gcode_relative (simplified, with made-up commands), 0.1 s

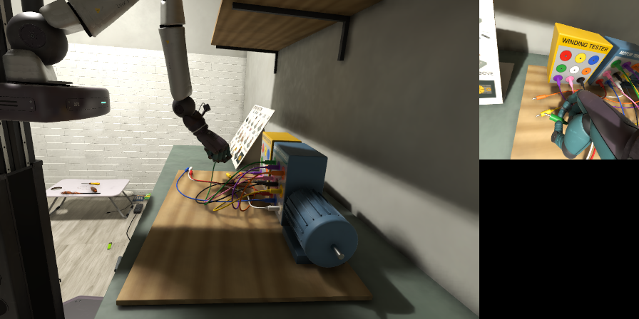R 486 245 894, 5 33 -94, 93 -36 -8, 0, tips 18 36 105, 19 56 107, 7 45 62, -10 43 55, -22 42 51. Base. Camera 557 -652 1154, 0 97 -26, 100 1 6

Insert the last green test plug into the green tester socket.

G91 G1 X7.3 Y-1.9 Z2.2 A0.3 B0.7 C-5.9 S0.0
M100 (thumb) 0.5 2.6 -2.5
M100 (index) 0.6 -2.0 -2.5
